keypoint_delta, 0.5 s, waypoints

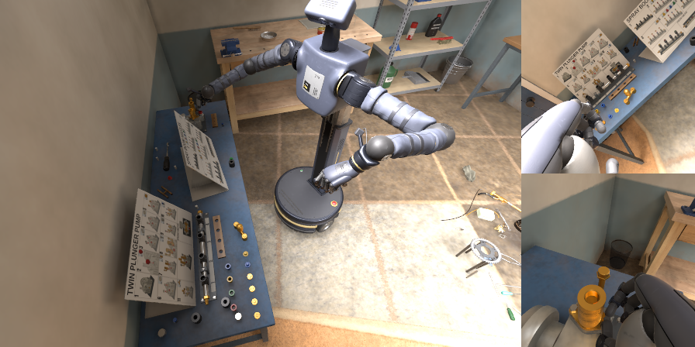R -448 968 1347, -43 90 -11, -19 3 98, 0, tips 18 35 106, 19 56 108, 7 45 63, -10 42 56, -22 42 51. L 215 706 510, 0 100 0, 100 0 7, 23, tips 17 -21 106, 16 -73 108, 6 -44 74, -10 -40 66, -21 -39 60. Base. Camera 1860, -3 77 63, 100 4 0

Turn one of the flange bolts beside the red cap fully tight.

R503502481492501537507501538t502522484i505478482m500499501r500500500l501500500 L500500500504501500495501499t500500500i500500500m500500500r500500500l500500500 B500500500
